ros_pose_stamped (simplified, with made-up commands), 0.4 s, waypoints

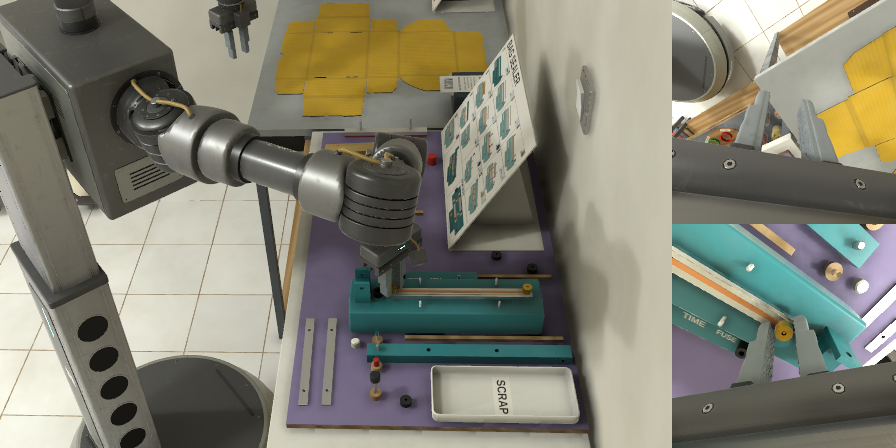R 342 -459 899, 0 0 -100, -99 -12 0, 21. L 511 339 985, 0 0 -100, 99 11 0, 28. Base. Camera -327 -1299 1973, 42 63 -65, 81 -59 -6
right_pose: {position: {x: 0.3415, y: -0.4591, z: 0.8988}, orientation: {x: 0.750, y: -0.662, z: -0.001, w: 0.002}}
right_gripper: {position: 0.0206}
left_pose: {position: {x: 0.5108, y: 0.3392, z: 0.9849}, orientation: {x: 0.666, y: 0.746, z: 0.001, w: 0.000}}
left_gripper: {position: 0.0284}
base: {forward: 0.0000, left: 0.0000, turn_left: 0.000}

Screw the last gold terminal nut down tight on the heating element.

right_pose: {position: {x: 0.3419, y: -0.4592, z: 0.8988}, orientation: {x: 0.768, y: -0.641, z: 0.000, w: 0.003}}
right_gripper: {position: 0.0000}
left_pose: {position: {x: 0.5108, y: 0.3394, z: 0.9850}, orientation: {x: 0.666, y: 0.746, z: 0.001, w: 0.000}}
